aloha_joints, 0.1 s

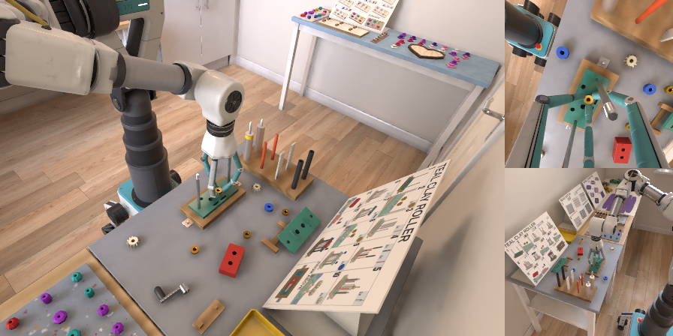R joints 112 33 -120 126 91 -65 94, 472 -70 44, 0 0 -100, 100 -8 0, 16, tips 0 -14 199, 12 7 199, -13 7 200. Torso joints 308. Base. Camera 835 -450 637, -41 60 -69, 76 64 10
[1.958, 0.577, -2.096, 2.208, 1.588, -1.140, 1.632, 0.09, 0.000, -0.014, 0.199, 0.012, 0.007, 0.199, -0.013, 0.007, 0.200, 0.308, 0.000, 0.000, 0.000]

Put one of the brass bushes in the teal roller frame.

[1.953, 0.577, -2.100, 2.207, 1.580, -1.137, 1.632, 0.00, 0.000, -0.009, 0.198, 0.009, 0.003, 0.198, -0.008, 0.004, 0.198, 0.308, 0.000, 0.000, 0.000]
